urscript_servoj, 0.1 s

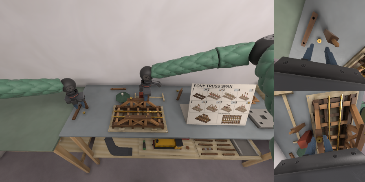R joints 97 31 -115 112 88 -68 -17, 679 -42 1029, 0 0 -100, -99 -12 0, 26. L joints 98 70 -123 116 80 -65 -117, 633 433 966, 0 -1 -100, 27 -96 1, 38. Torso joints 835. Base. Head 1 43. Camera 147 6 1598, 73 2 -69, 3 -100 0
servoj([1.7014, 0.5420, -2.0087, 1.9506, 1.5322, -1.1870, -0.3006]) # right
rq_move(195) # right
servoj([1.7036, 1.2152, -2.1467, 2.0179, 1.4032, -1.1360, -2.0421]) # left
rq_move(168) # left
set_torso([0.835])
set_base([0.000, 0.000, 0.0000])
set_head([0.0252, 0.7499])

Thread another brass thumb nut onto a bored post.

servoj([1.7088, 0.5383, -2.0176, 1.9505, 1.5347, -1.1811, -0.7961]) # right
set_base([0.000, 0.000, 0.0001])
set_head([0.0226, 0.7494])
